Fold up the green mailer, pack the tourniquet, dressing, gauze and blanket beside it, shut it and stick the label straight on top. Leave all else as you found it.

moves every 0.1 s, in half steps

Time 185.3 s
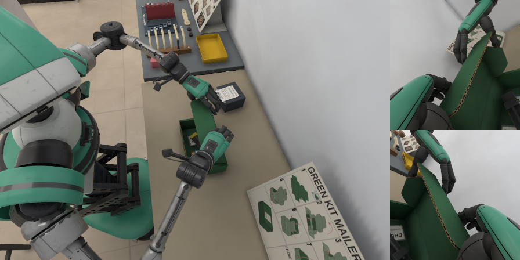C559 R523658328527589535539456581089t515495624i521599626m504598625r487597622l472598606e460650222 L515659368539590479432544559090t514506624i521399625m504402625r487401622l472403606e415634446

R469540487527472504500t501512502i500495501m500497500 L466540499474526493500t502498500i500503500
R474538487525472506500t501508501 L470540501476528496500i500502500m500501500r500503500l500501500
R480538488521470506500t500503500r500499500 L477540503478530498500t501493501i500502501m500502500r500505500l500502501
R484540490519468508500t500499499i500499500l500499500 L483540504479532499500t500493501i500503501
R488540492516466507500t500497499r500499500 L485538504482534499500t499497501i500503501e503552485
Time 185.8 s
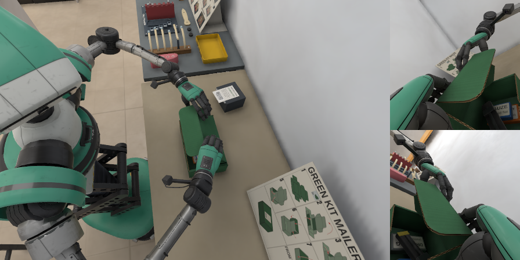C559 R516667325511581558522441578079t515502626i521596626m504595625r487594621l473595607e452656217 L507669367533581452449558563084t515501625i521401626m504403625r487406622l473406607e408642447

R491538492513466507500i500500499r500498500l499499501 L488536504484534500500i501503500m500501500r500502500l500501500e513546482
R493524495509474505500t500498500 L493524501490526500500t499501500
Rt500499500l500499501 L496510501t500501499i501501500
Rr500499500 L494484518i500501500
R497500500500500500500 L489462540501498502500t500501500
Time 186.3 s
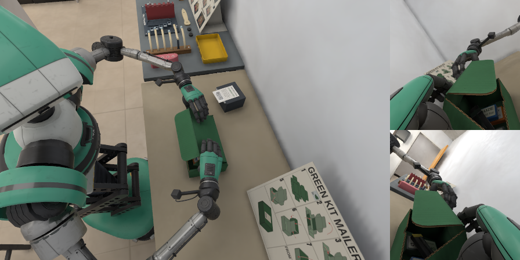C559 R514672325498577564510436576083t514498625i521596625m504595625r487592621l472594608e452662222 L505673368524577441460563567084t514502625i521402625m504404625r488408622l473407607e409648445

L485444538509490508500t501502500i500501500m500498500r500494500l500495498
Rt501500500 L481442518517482515500t501502500i500499500
R500500500 L480448498522476518500m500498500r500495500l500496498
L484458487525474518500l500499500
L489464483525474518500l500499500
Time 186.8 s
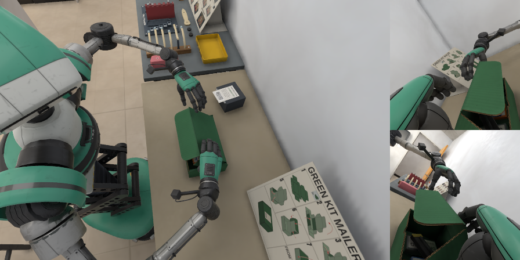C559 R514672324498576564510436576084t515498625i520597625m504595625r487591621l473592608e452662222 L501661373523586454445550567087t515504625i521402625m504402625r487402622l473402605e404635449

L492470481524476520500
L495476481524474520500
L496480480524474520500
L499482480525474518500
L504486479525474518500
